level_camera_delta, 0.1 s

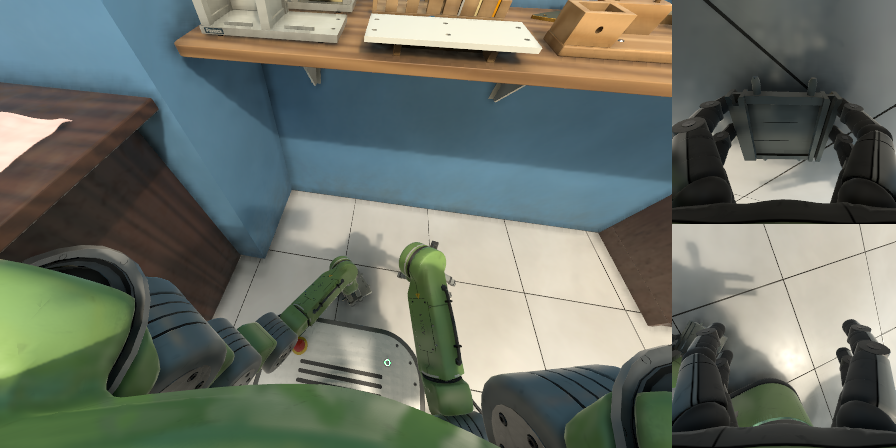R 275 673 237, 37 91 18, 84 -24 -49, 126, tips 18 -74 147, 18 74 147, -18 74 147, -18 -74 147. L 54 950 295, 12 99 7, -47 -1 88, 110, tips 19 62 147, 18 -64 146, -18 -64 147, -18 62 147. Base. Camera 991, 0 84 55, 100 0 0

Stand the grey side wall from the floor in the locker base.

R500500500i500500500m500500500 L501486501500500500485t500480502i500533502m500532502r500470501 B500500500
